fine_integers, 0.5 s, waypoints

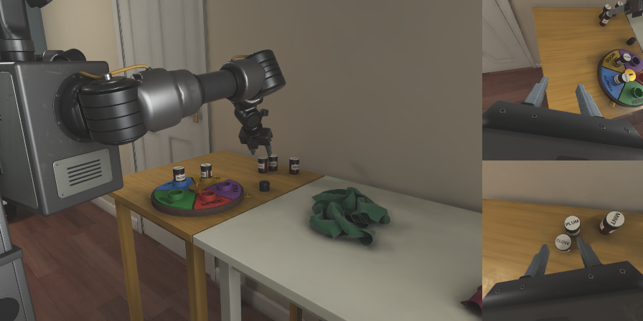R 774 -164 908, 63 11 -77, 17 -99 0, 55. L 528 254 1026, 53 -37 -77, -57 -82 0, 55. Camera -319 -765 1237, 81 51 -28, 53 -85 -2
77366,-16363,90812,-28905,-2449,-10482,5463,52836,25417,102624,26457,-8293,9628,5465

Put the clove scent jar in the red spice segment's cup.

79070,-16151,86078,-28903,-2444,-10475,5463,52884,25324,102576,26500,-8237,9642,5465
